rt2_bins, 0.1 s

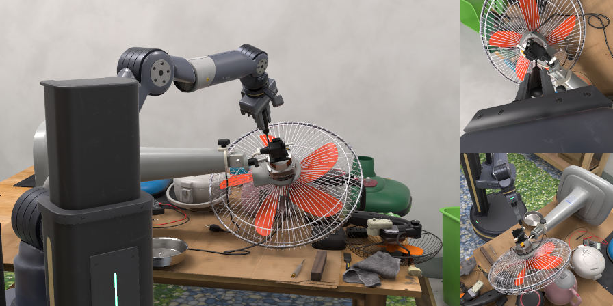R 260 -682 372, 37 -49 -79, -17 80 -58, 21. Camera -1120 416 683, 79 -57 -22, -58 -82 1

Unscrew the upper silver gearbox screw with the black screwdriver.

0 128 128 128 115 152 164 254
